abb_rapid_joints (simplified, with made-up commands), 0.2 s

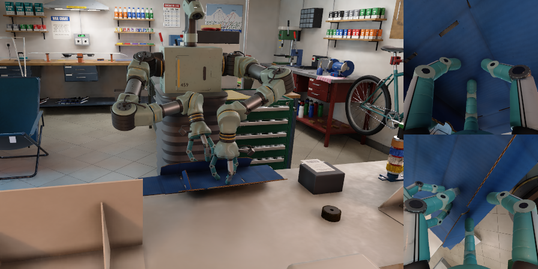R joints 64 21 -90 131 79 -124 -36, 413 -21 918, 48 11 -87, -88 0 -48, 58, tips 0 -38 147, 30 21 146, -33 16 146. L joints 87 15 -113 91 108 -78 -80, 488 41 868, 0 0 -100, 100 1 0, 39, tips 0 28 147, 24 -13 147, -25 -12 147. Torso joints 424. Base. Camera 1543 -328 1393, -92 24 -30, 24 97 2
T_ROB_R: MoveAbsJ [64.0,20.9,-89.5,130.6,79.2,-124.3,-35.7], v10, fine, tool0;
T_ROB_R: g_MoveTo 57.7;
T_ROB_R: Set_thumb [0.0,-37.6,146.9];
T_ROB_R: Set_index [30.0,20.5,145.8];
T_ROB_R: Set_middle [-33.0,15.9,146.2];
T_ROB_L: MoveAbsJ [86.9,14.9,-112.7,90.6,108.5,-78.4,-80.2], v10, fine, tool0;
T_ROB_L: g_MoveTo 39.1;
T_ROB_L: Set_thumb [0.0,27.8,146.5];
T_ROB_L: Set_index [23.9,-13.1,146.6];
T_ROB_L: Set_middle [-24.8,-12.0,146.7];
Set_torso [424.2];
Set_base [0.0,0.0,0.0];

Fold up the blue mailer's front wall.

T_ROB_R: MoveAbsJ [63.6,20.8,-89.8,130.9,79.0,-125.6,-34.9], v50, fine, tool0;
T_ROB_R: g_MoveTo 57.9;
T_ROB_R: Set_thumb [0.0,-37.7,146.9];
T_ROB_R: Set_index [32.7,16.1,146.2];
T_ROB_R: Set_middle [-32.5,17.5,146.7];
T_ROB_L: MoveAbsJ [86.1,14.9,-113.2,90.5,107.5,-78.1,-80.3], v30, fine, tool0;
T_ROB_L: g_MoveTo 43.6;
T_ROB_L: Set_thumb [0.0,27.9,146.8];
T_ROB_L: Set_index [28.9,-14.6,148.6];
T_ROB_L: Set_middle [-24.0,-15.6,147.7];
